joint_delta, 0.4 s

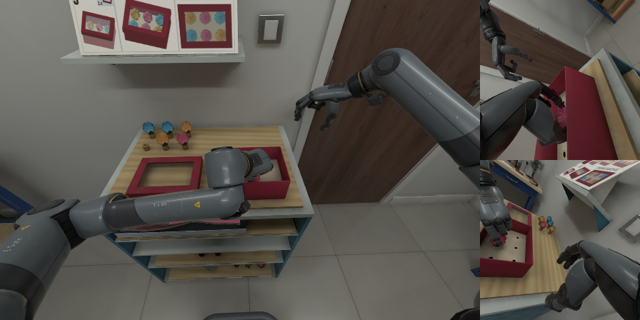R joints 45 68 -23 98 102 -70 -26, 620 -244 201, 9 15 -99, 53 83 17, 66, tips 17 5 123, 27 88 125, 6 88 125, -13 40 66. L joints 49 39 -64 128 20 -71 23, 499 -57 94, 46 12 -88, -45 89 -11, 24, tips 17 -18 124, 26 -73 125, 6 -45 63, -14 -43 56. Torso joints 564. Base. Head -2 45. Camera 131 -3 521, 71 -2 -71, -3 -100 0

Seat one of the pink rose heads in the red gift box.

R500500500500500500500499t500500500i500500500m500500500r500500499 L500500499499500500500503t500503500i500498500m500500500r500500500
